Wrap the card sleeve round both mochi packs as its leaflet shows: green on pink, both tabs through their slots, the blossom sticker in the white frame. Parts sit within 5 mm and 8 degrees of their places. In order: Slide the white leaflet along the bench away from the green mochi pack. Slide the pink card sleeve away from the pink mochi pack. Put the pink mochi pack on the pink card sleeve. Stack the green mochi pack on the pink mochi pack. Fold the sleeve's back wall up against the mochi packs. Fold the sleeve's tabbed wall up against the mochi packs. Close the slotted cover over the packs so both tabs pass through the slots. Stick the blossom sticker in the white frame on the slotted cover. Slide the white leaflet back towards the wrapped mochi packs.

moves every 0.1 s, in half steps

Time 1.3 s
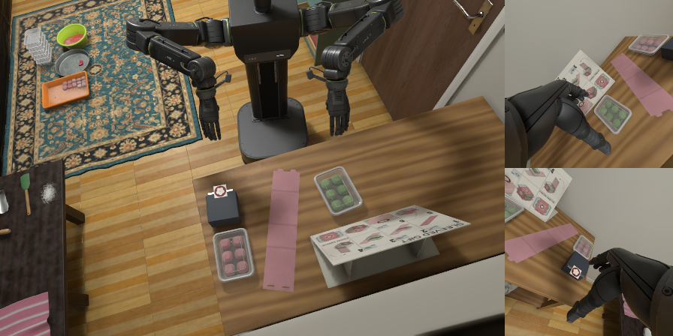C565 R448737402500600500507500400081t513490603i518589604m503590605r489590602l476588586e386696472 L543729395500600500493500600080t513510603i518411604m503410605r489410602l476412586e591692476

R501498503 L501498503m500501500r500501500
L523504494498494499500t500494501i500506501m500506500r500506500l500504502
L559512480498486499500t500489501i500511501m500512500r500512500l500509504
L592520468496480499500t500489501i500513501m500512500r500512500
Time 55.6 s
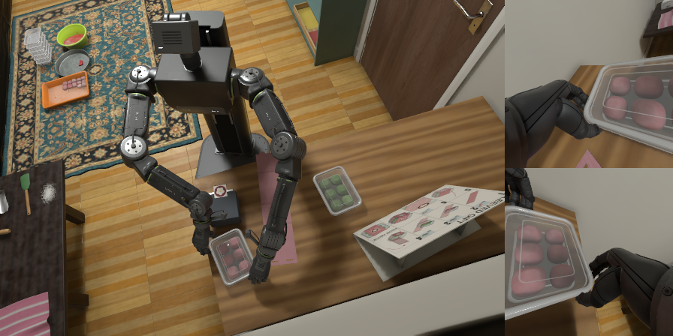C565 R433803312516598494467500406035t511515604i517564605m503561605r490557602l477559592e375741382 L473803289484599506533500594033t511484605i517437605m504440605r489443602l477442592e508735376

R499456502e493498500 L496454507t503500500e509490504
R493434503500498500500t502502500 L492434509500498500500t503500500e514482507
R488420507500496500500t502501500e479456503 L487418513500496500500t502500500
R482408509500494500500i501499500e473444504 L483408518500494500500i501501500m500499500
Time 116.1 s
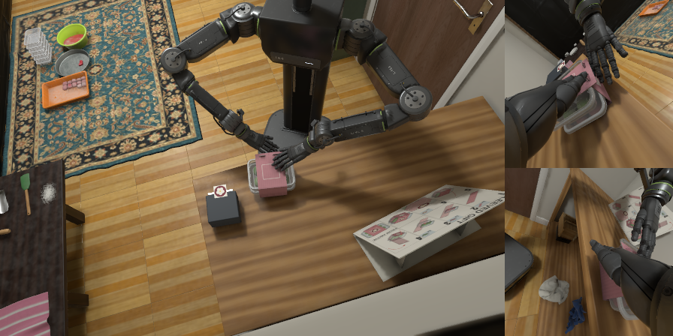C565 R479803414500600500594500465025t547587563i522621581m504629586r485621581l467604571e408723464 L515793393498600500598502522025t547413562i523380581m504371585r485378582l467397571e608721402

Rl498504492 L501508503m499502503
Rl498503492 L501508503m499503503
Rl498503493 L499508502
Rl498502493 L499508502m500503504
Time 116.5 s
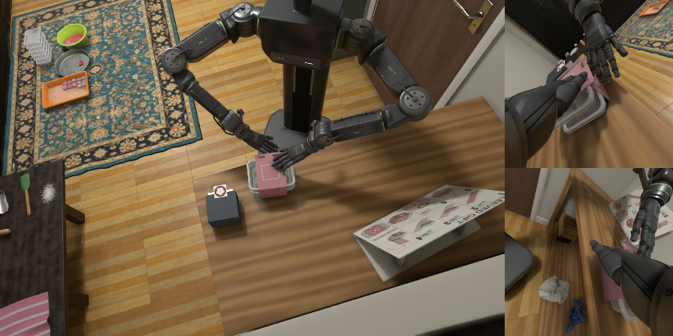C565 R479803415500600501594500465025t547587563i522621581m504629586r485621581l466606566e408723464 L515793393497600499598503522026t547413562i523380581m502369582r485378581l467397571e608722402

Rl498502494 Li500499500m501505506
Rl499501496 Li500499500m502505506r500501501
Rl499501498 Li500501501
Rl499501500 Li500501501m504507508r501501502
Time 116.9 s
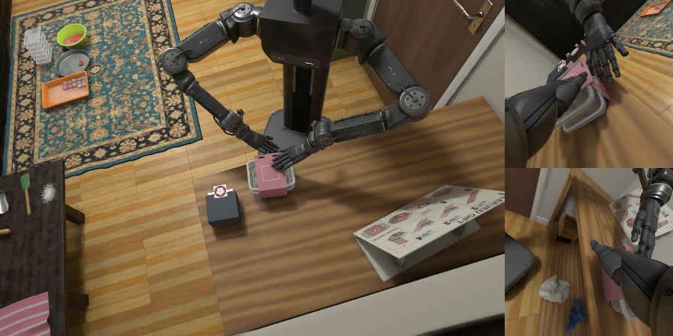C565 R479803414500600501594501465025t547587563i522621581m504629586r485621581l466606564e409723463 L515794392496600499597504522027t547413562i522378580m501368581r484378581l467397571e609723402

Rl499500500
R501494506l499500501 L501500506i500502502m504508509r501502502
R498492525l499500501 L502484504m505508509r501502503
R493484543l499500501e481480528 L507468504m505508509
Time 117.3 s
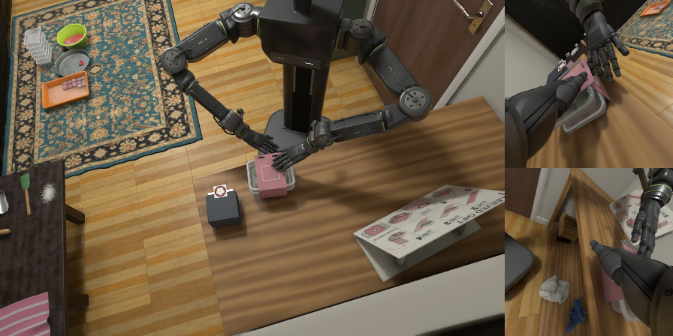C565 R479802415500600501594500465025t547587563i522621581m504629586r485621581l465606565e408723464 L515793392497600499597503522025t547413562i522380582m503370584r485379582l467397571e609722402

R479464549l500499503 L520456506m503508508r500501500
R464440543l501498504 L542452509i500499499m500503503r500499499
R449416533l501499503e479482546 L573452510m498496497e569466541
R447410525l501498504 L586458512m498494495
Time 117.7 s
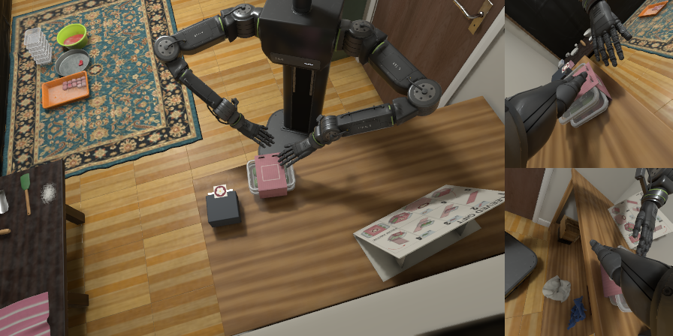C565 R473793423500600500594500465025t547587563i522621581m504629586r485621581l466605569e402717475 L522785393498600499598502522022t547413562i522380581m506376591r485378582l467397571e616717406

R463434516500500500500 L564472509m498496495r500500499
R480468508 L533488505m499498497r500501500
Lm499500499
Lm500501500r500501500
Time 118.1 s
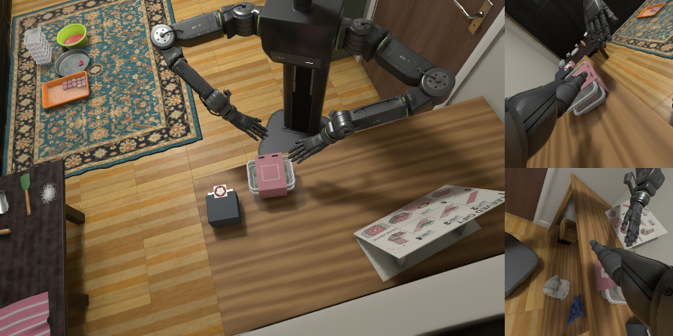C565 R468785425500600500594500465025t547587563i522621581m504629586r485621581l466604571e400715482 L530782394498600500598502522024t547413562i522379581m504373589r486380585l467397571e623715412

Lr500501500
Lm500497496r499497496
Rt510492504i498496504m500494506r501498503
Rt519470518i495486513m499456520r501476517l501491508
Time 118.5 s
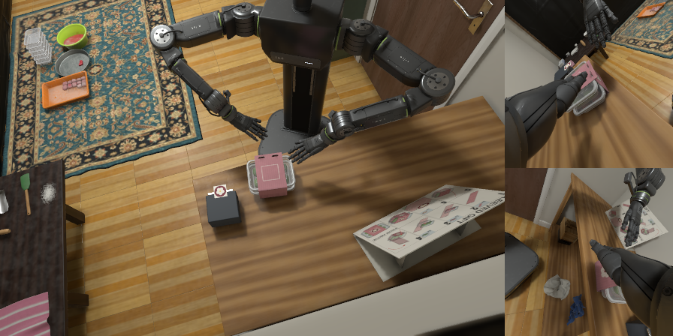C565 R468785425500600500594500465026t548586564i522620582m504628587r485621582l466603572e400715482 L530782394498600500598502522023t547413562i522379581m504374590r485381586l467397571e623715412

Rt510445533i492476518m500420504r504434514l506460516 Lr500497496
Rt481426537i493474516m502418471r506417482l514435498
Rt454428526m503450460r506438458l514442474
Rt457453511m502484472r503474463l516469466 Lm500501500r500501500
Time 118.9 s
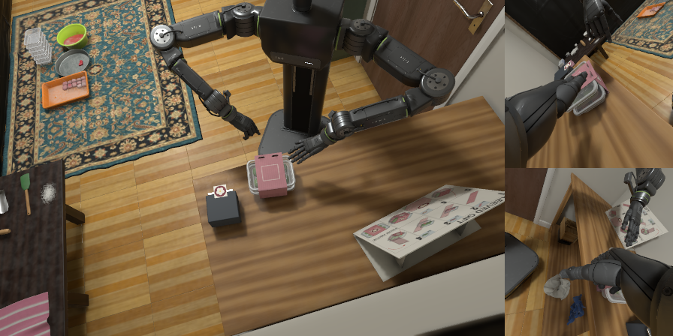C565 R468785424500600500594500465036t544515604i514589604m505539574r491537575l474539574e400715482 L530782394498600500598502522023t547413562i522379581m504374589r486381585l467397571e623715411

Rt469474499l509494479 Lm500497496r500498497
Rt487489497m500499495r500500497l502499492 Lm500497496
Rt494495498m500500496r500501496l501500496
Rt498502500i500498500l500500497
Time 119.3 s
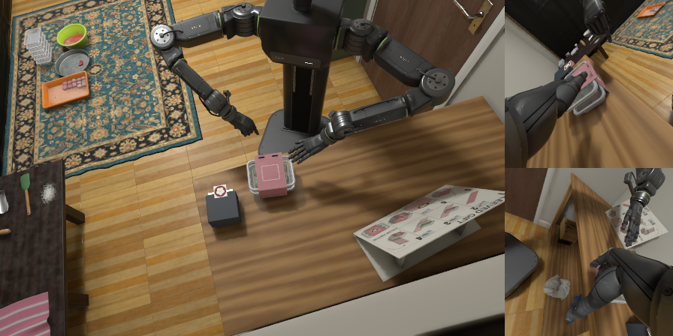C565 R468785425500600500594500465059t514490603i513586605m505536563r492534558l483533552e400715482 L530782394498600500598502522023t547413562i522379581m504374589r486381586l467397571e623715411

R489498488494506494500t499511501i500493500r500500497 L496508485498502511500
R474498468487516487500t499516501i499488500 L492520461494506523500
R461500450480522479500t499515501 L493522457494506523500
R456500444477526477500t500513500i500491499 L496512473495504514500
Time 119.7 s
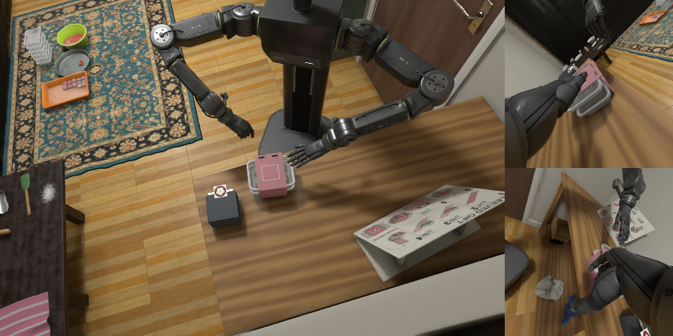C565 R465785419506600494591492459039t512504604i512574605m505537562r492534556l482533551e399717486 L529784389489599498598511519023t547413562i522379581m504374589r486381586l467397571e624717412

R454500443475526476500t500514500i500489500 L498504492
R453500444475528476500t500512500i500487500
R453500444475528476500t500501500i500497500
R453500444477528477500t501511498i501488498m500500499r500500499l500500498
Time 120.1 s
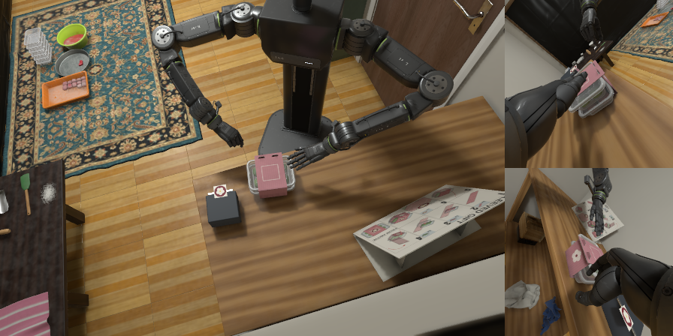C565 R457785408519596477580472447020t512517605i513563605m505536562r492534556l482533551e398723491 L529785388487599497597514518023t547413562i522379581m504374589r486381586l467397571e624718412

R454500443477526477500t501500500i500497500m500500501r500501500l500500499
R456500444475526476500t500503500i500496500m500500501r500501500
R456502444475528476500t500509498i501491498m500500499r500500499
R456502444475528476500t500499500i500501500m500500499r500499500
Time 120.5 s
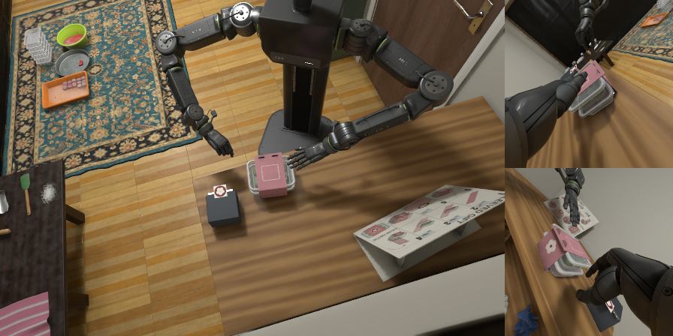C565 R449785397528588461565453441013t513521604i513557605m505536563r492534555l482533549e399732493 L529785388487599497597514518023t547413562i522379581m504374589r486381586l467397571e624718412

R457500442475528476500t500499501i500502501m500501500l500500501e523588508
R459500443475528476500t500495501m500500501r500500501e532598507
R458502445475528476500e541604504
R456502444475528476500e550604497
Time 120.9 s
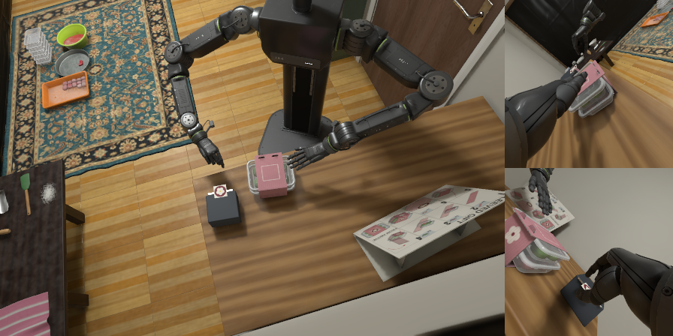C565 R441784386532577444547436439015t513520604i513559606m505537562r492534556l482533550e404748494 L529785388487599497597514518023t547413562i522379581m504374589r486381586l467397571e624718412

R456502444476528474500e561604488
R459502443476528474500e569602479
R467504459482522480500e558576481
Re537544489
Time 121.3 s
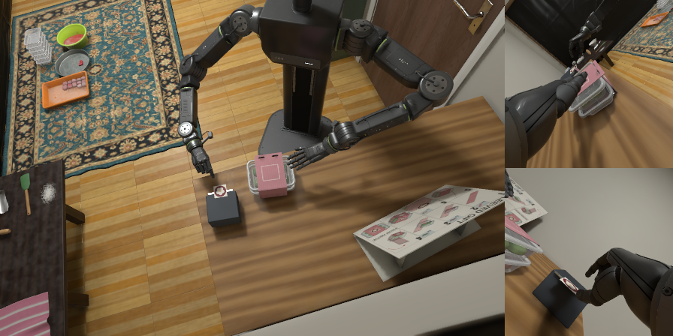C565 R434785376532563430527423443016t513520604i513559606m505536563r492534556l482533550e414764492 L529785388487599497597513518023t547413562i522379581m504374589r486381586l467397571e624718412

hold
R502498501
hold
hold
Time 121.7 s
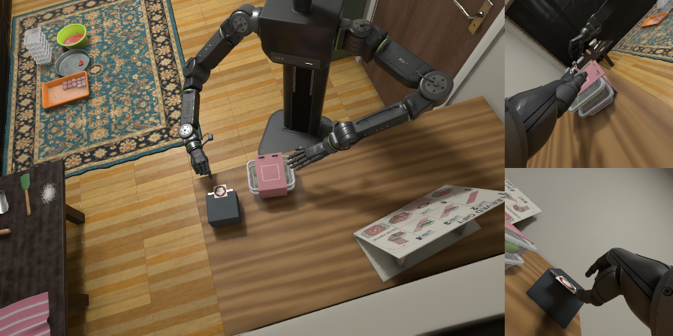C565 R433785375532562428525421444016t513520604i513559606m505536563r492534556l482533550e416766491 L529785388487599497597514518023t547413562i522379581m504374589r486381586l467397571e624718412

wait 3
R502498501
hold
R502498501
hold
hold
R502516497
R506534492500502500500e530530484
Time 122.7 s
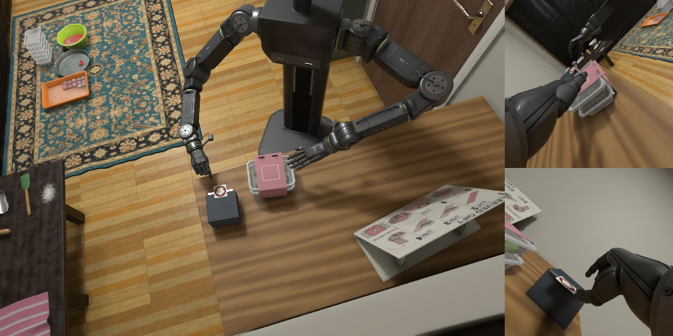C565 R433785374532562428525421444016t513520604i513559606m505536563r492534556l482533550e417767491 L529785388487599497597514518023t547413562i522379581m504374589r486381586l467397571e624718412

R507540486e541538479
R508534484e540534476
R510522482
R511510481
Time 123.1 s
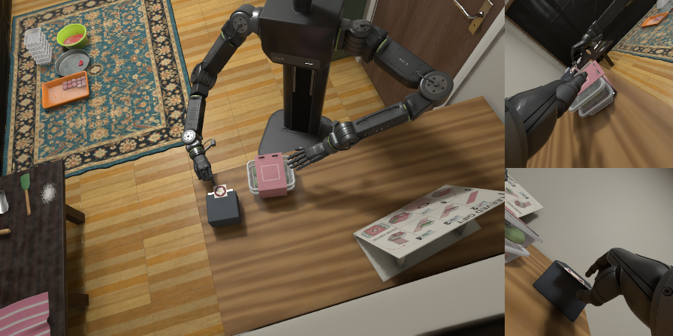C565 R435792371531562428525421444016t513520604i513559606m505536563r492534556l482533550e423773487 L529785388487599497597514518023t547413562i522379581m504374589r486381586l467397571e624718412

R510502478
R510500478
R507498486
R504498493
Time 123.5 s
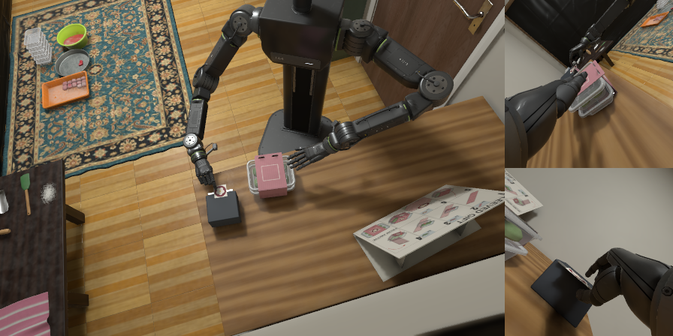C565 R436792367531562428525421443016t513520604i513559606m505536563r492534556l482533550e425773483 L529785388487599497597514518023t547413562i522379581m504374589r486381586l467397571e624718412

hold
Rt500503500i500496500
Rt500505500i500494500
Ri500494500
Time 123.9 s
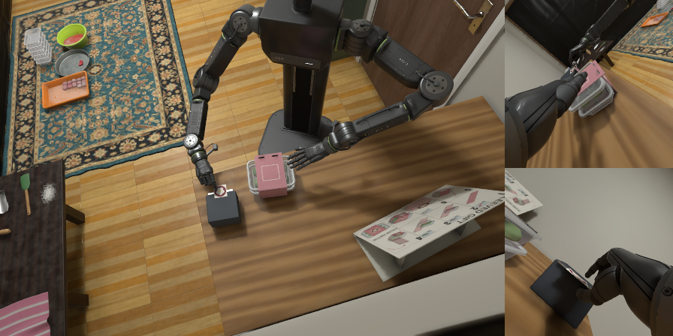C565 R436792367531562428525421443012t513522604i513556606m505536563r492534556l482533550e425773483 L529785388487599497597514518023t547413562i522379581m504374589r486381586l467397571e624718412

Rt500504500i500494500
Rt499504500i500494500
Ri500494500
Rt500504500i501493500
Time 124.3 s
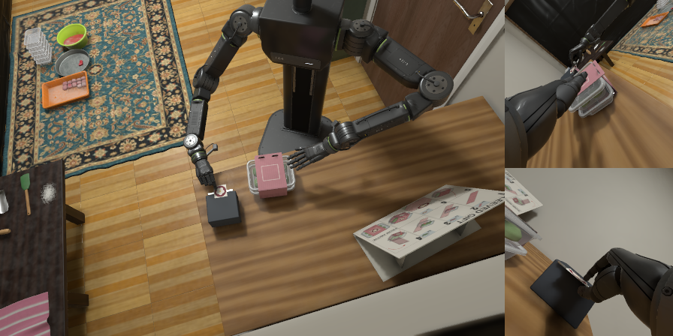C565 R436792367531562428525421443004t512526604i513549606m505536563r492534556l482533550e425773483 L529785388487599497597514518023t547413562i522379581m504374589r486381586l467397571e624718412

Rt500504500i501493499
Rt500504500i501494499
Rt500504500i500497499
Rt500505500
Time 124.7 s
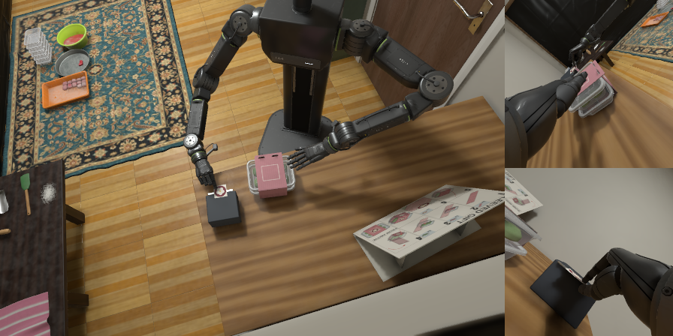C565 R436792367531562428524421443000t512529605i514545606m505536563r492534556l482533550e425773483 L529785388487599497597514518023t547413562i522379581m504374589r486381586l467397571e624718412

Rt500503500i500497499
Rt501508497i502491497m500500499r500500499l500500499
Rt502515494i503485494m500500497r500500497l501500498
Rt502519492i503481492
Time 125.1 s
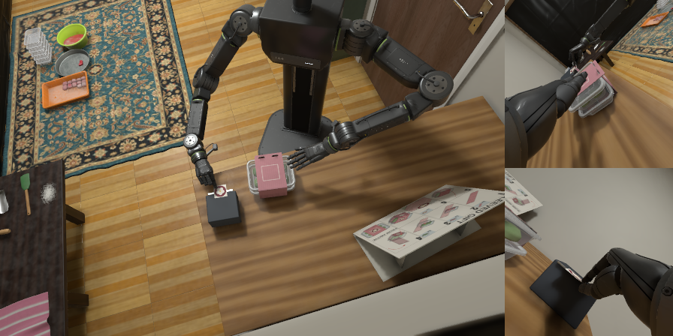C565 R436792367531562428524421443000t513531604i514542605m505537561r492534555l482533550e425773483 L529785388487599497597514518023t547413562i522379581m504374589r486381586l467397571e624718412

Rm500500497l501501498
Rm500500497r500500498l501500498
Ri503482492r500500498 L499498502
Rm500500497r500500498l500500498
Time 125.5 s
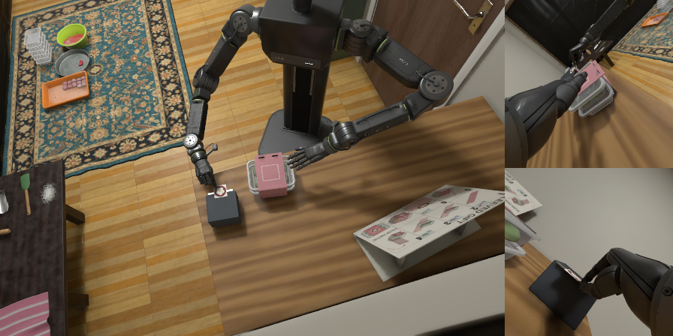C565 R436792367531561427524421444000t513533604i515542605m505537558r492534552l483533547e425773483 L529785388487599497597514518023t547413562i522379581m504374589r486381586l467397571e624718412

Rt502515494r500500498l500500498
Rm500500497r500500498
hold
Rm500500498r500501498l500501498
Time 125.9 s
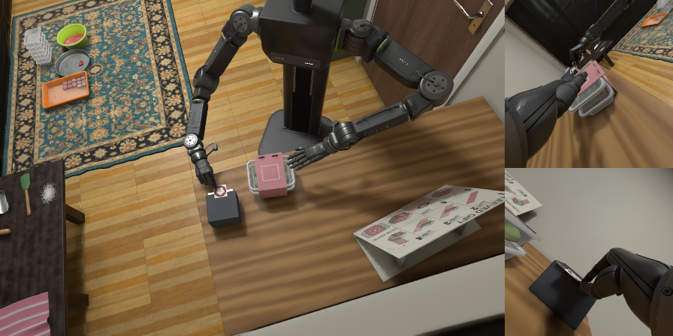C565 R436792367531561427524421444000t513533604i514542605m505537554r492533550l482533545e425773483 L529785388487599497597514518023t547413562i522379581m504374589r486381586l467397571e624718412

hold
R501502503
R501498503497500501500m500501499r499501499l500501499
R502490501494500498500
R502484501492500497500
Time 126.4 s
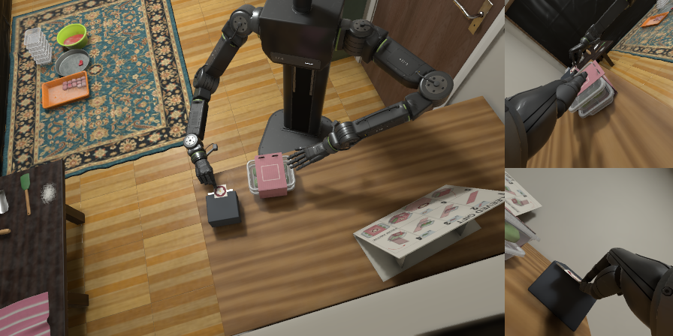C565 R436791367531560427524420445000t513533604i514541605m505537553r491535548l482535543e426773483 L529785388487599497597514518023t547413562i522379581m504374589r486381586l467397571e624718412

R503476499
R502466501500500500500i503484492r500501499
R499456502 L501498503
R498448503503500502500
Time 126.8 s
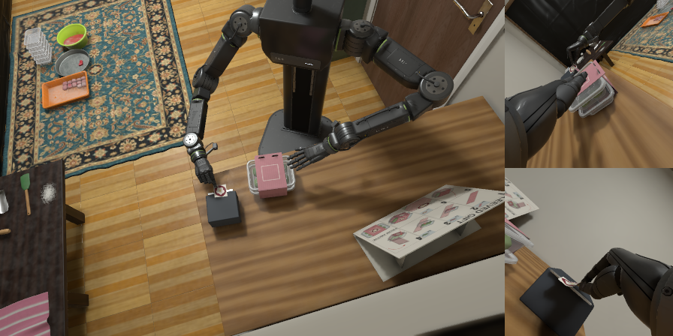C565 R437786366532559426524419446000t514532604i515540604m505538553r491536547l482535543e424772483 L529785388487599497597514518023t547413562i522379581m504374589r486381586l467397571e624718412

R501454503505500503500t501517493i503485493
R502470501
hold
hold
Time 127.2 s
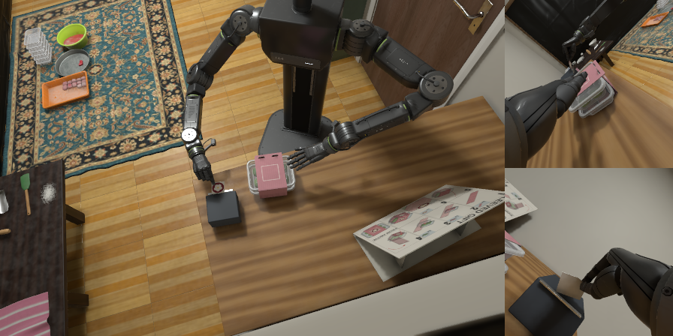C565 R436780366531561427525421444000t513533604i514540605m505538553r491536547l482535543e420768484 L529785388487599497597514518023t547413562i522379581m504374589r486381586l467397571e624718412

hold
R502486501
R502474501e482478498
R502464501e478474497
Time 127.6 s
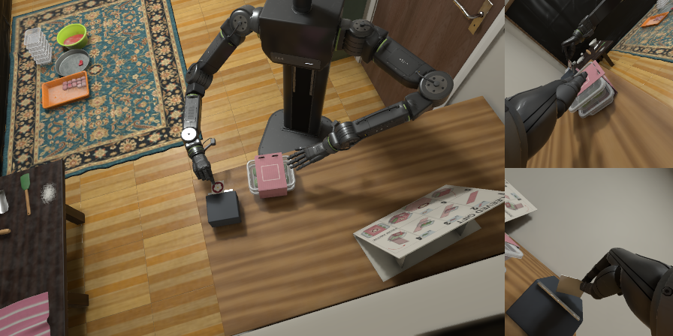C565 R437779366531561427525421444000t513533604i514540605m505538553r491536547l482535543e419766484 L529785388487599497597514518023t547413562i522379581m504374589r486381586l467397571e624718412

R501466503
R501476503
hold
hold
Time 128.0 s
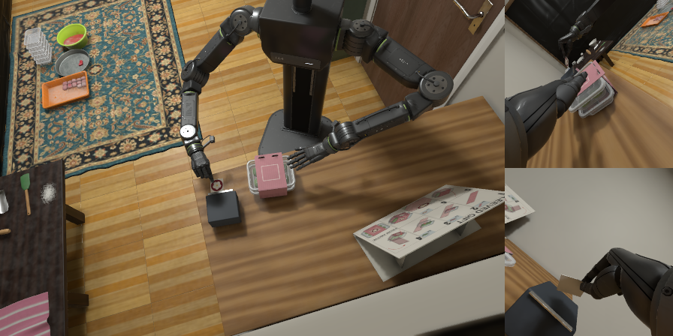C565 R437774366531561427525421444000t513533604i514540605m505538553r491536547l482535543e416763484 L529785388487599497597514518023t547413562i522379581m504374589r486381586l467397571e624718412

hold
R540498512
R578500524498502499500
R604500532
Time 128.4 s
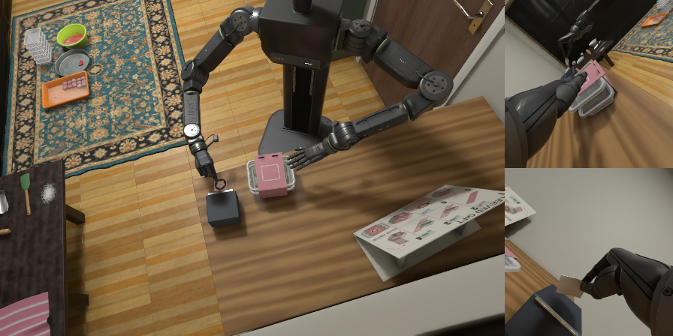C565 R443774367531561427524421444000t513533604i514540605m505538553r491536547l482535543e416764486 L529785388487599497597513518023t547413562i522379581m504374589r486381586l467397571e624718412

R610500533498502499500
R610500533498502499500 L501500503
R610500533498502499500e493486488
R610500533498502499500e500492483
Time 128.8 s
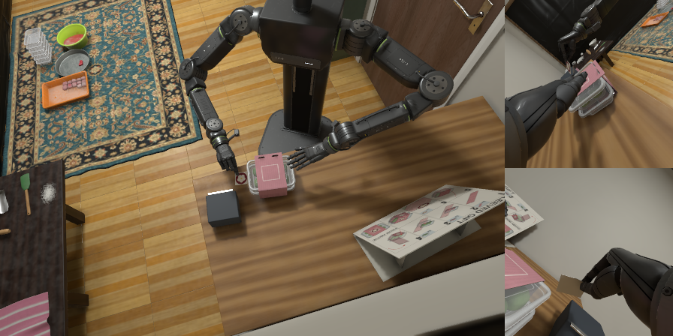C565 R462775373529560426523420444000t513533604i514540605m505538553r491536547l482535543e414762486 L529785388487599497597514518023t547413562i522379581m504374589r486381586l467397571e624718412

R612500534498502499500e508502477
R612502534498502499500e516510472
R604500532498502499500
R572500522
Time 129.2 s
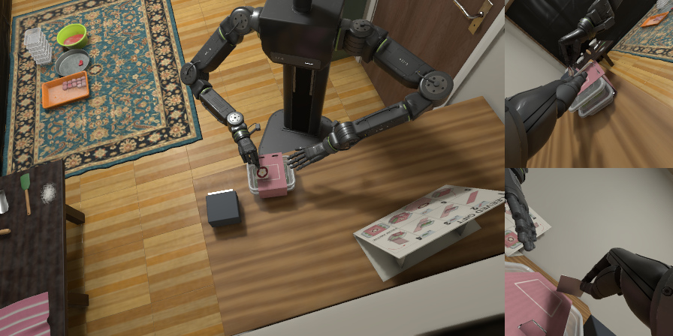C565 R482775379528559425521419445000t513533604i514540605m505538553r491536547l482535543e416763482 L529785388487599497597514518023t547413562i522379581m504374589r486381586l467397571e624718412

hold
R508498506
hold
hold
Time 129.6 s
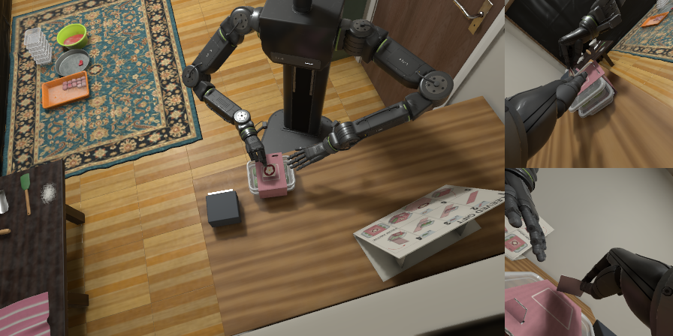C565 R486775380528559424521419445000t513533604i514540605m505538553r491536547l482535543e417764480 L529785388487599497597514518023t547413562i522379581m504374589r486381586l467397571e624718412

hold
hold
R499500502t503517493i503486493
hold
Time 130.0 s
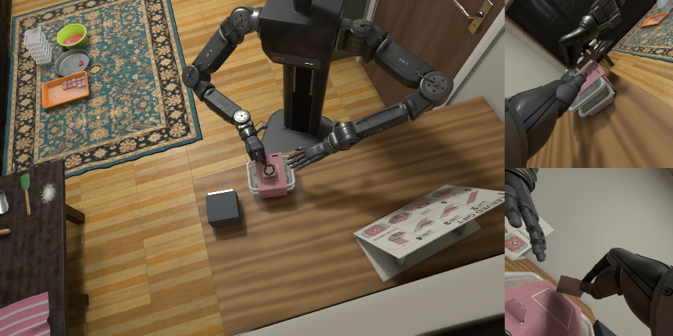C565 R486775380528559425521419445000t513533604i514540605m505538553r491536547l482535543e417763480 L529785388487599497597514518023t547413562i522379581m504374589r486381586l467397571e624718412

hold
hold
R509500497498502499500
R517502492498504499500
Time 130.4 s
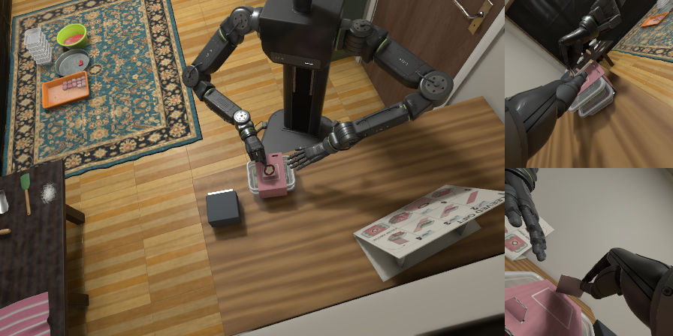C565 R487775380528559424521419445000t513533604i514541605m505538553r491536547l482535543e418764480 L529785388487599497597514518023t547413562i522379581m504374589r486381586l467397571e624718412

R519508493
R511512498499504502500
R501516506
R495516511
